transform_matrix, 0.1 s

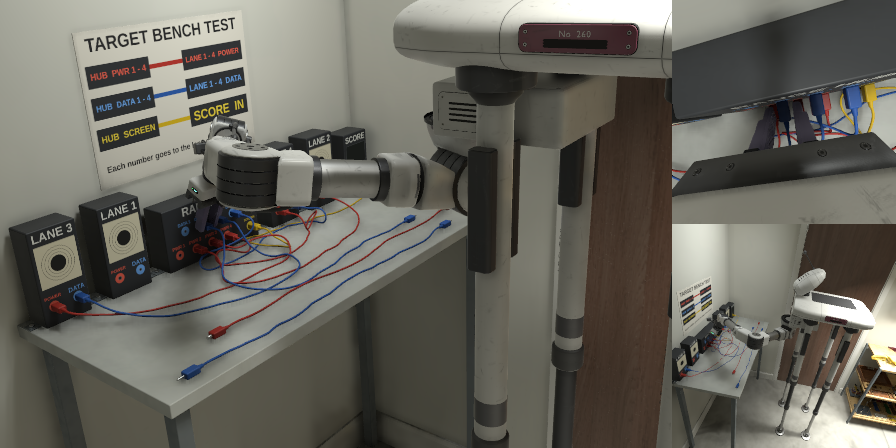R 812 82 937, 45 0 -89, -1 -100 0, 25. Base. Camera -333 999 1450, 61 -71 -35, -77 -63 -7
matrix: 0.892 -0.008 0.452 0.812 -0.007 -1.000 -0.004 0.082 0.452 0.001 -0.892 0.937; gripper: 0.025
base: 0.000 0.000 0.000

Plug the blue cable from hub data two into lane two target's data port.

matrix: 0.890 -0.060 0.451 0.798 -0.054 -0.998 -0.028 0.075 0.452 0.001 -0.892 0.953
